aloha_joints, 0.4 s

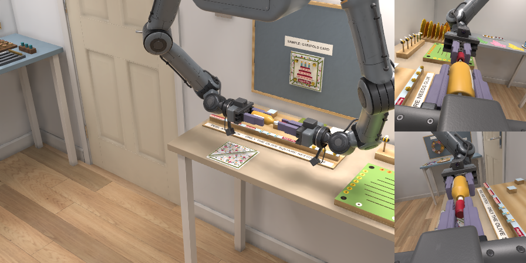R joints -9 26 -38 67 -64 38 -32, 154 -29 161, 0 100 0, 100 0 0, 15. L joints -8 28 -39 67 -65 40 -32, 154 46 159, 0 -100 0, -100 0 0, 35. Torso joints 772. Base. Camera -1146 -764 963, 67 57 -48, 63 -77 -4
[-0.146, 0.483, -0.677, 1.165, -1.129, 0.699, -0.559, 0.37, -0.157, 0.452, -0.665, 1.173, -1.118, 0.669, -0.554, 0.16, 0.772, 0.000, 0.000, 0.000]

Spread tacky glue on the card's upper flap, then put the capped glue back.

[-0.179, 0.564, -0.642, 1.211, -1.136, 0.699, -0.550, 0.26, -0.157, 0.452, -0.666, 1.173, -1.119, 0.671, -0.555, 0.00, 0.772, 0.000, 0.000, 0.000]
